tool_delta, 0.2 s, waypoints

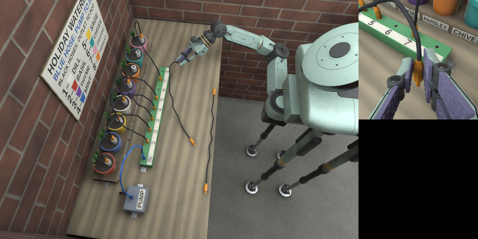R 8 1024 860, -75 54 -39, -46 1 89, 14. Base. Camera 1131, 0 89 45, 100 0 0

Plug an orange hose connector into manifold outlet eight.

R512513520489515506486 B500500501
